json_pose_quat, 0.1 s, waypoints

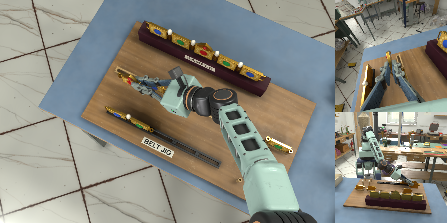R 725 307 104, 30 79 -53, 94 -35 0, 7. Base. Camera 408 189 1039, 25 3 -97, 12 -99 0
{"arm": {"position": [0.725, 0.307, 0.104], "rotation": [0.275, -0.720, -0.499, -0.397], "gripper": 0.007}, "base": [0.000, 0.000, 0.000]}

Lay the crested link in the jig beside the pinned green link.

{"arm": {"position": [0.671, 0.252, 0.111], "rotation": [0.278, -0.718, -0.501, -0.395], "gripper": 0.000}}
